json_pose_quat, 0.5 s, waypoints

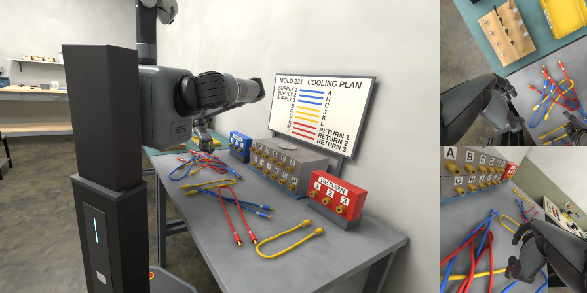R 391 -37 914, 0 0 -100, -54 -84 0, 13, tips 17 26 108, 26 67 109, 6 44 75, -13 40 67. L 415 249 1057, -33 -80 -50, -20 -45 87, 48, tips 17 -15 123, 26 -79 124, 6 -79 124, -15 -79 121. Base. Camera -492 -557 1279, 85 43 -30, 47 -88 8
{"right": {"position": [0.391, -0.037, 0.914], "rotation": [0.002, 0.960, -0.280, 0.002], "gripper": 0.013, "thumb": [0.017, 0.026, 0.108], "index": [0.026, 0.067, 0.109], "middle": [0.006, 0.044, 0.075], "ring": [-0.013, 0.040, 0.067]}, "left": {"position": [0.415, 0.249, 1.057], "rotation": [0.493, 0.847, -0.172, -0.097], "gripper": 0.048, "thumb": [0.017, -0.015, 0.123], "index": [0.026, -0.079, 0.124], "middle": [0.006, -0.079, 0.124], "ring": [-0.015, -0.079, 0.121]}, "base": [0.000, 0.000, 0.000]}

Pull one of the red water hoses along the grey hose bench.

{"right": {"position": [0.398, -0.046, 0.891], "rotation": [0.001, 0.841, -0.540, 0.001]}, "left": {"position": [0.414, 0.249, 1.057], "middle": [0.006, -0.078, 0.124], "ring": [-0.016, -0.079, 0.121]}}
